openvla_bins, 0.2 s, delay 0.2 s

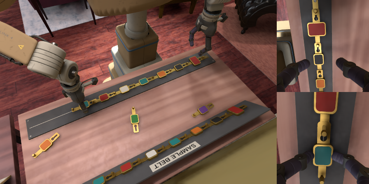R -229 52 689, -2 50 86, 44 78 -45, 27, tips 0 -22 145, 0 22 146. L 250 -190 707, -1 51 86, 43 78 -46, 43, tips 0 30 146, 0 -30 146. Base. Camera 644, 1 -51 -86

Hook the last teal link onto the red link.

126 130 128 128 128 128 25 128 119 132 128 140 134 128 128 128 128 128 128 87 128 128 128 128 128 128 128 128 128
